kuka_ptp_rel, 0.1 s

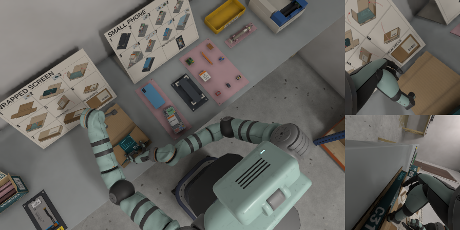R joints 45 3 -60 89 3 -55 -5, 483 168 813, 85 1 -52, 1 100 4, 52, tips 10 -6 103, 14 80 105, 5 37 62. L joints 69 26 -24 58 68 -104 56, 660 182 875, -28 1 -96, -96 1 28, 39, tips 13 -3 98, 12 -72 102, 5 -37 62. Torso joints 213. Base. Camera 247 136 1984, 19 -17 -97, -69 -72 0

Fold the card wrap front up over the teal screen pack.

R: PTP_REL {A1 0.01, A2 0.00, A3 0.03, A4 0.12, A5 0.08, A6 -0.13, A7 -0.03}
R: GRIP(49.1)
L: PTP_REL {A1 0.71, A2 -0.43, A3 -0.20, A4 -5.54, A5 -1.23, A6 4.67, A7 -4.68}
L: GRIP(44.8)
L: SET_index({index_x -0.3, index_y -1.1, index_z -0.5})
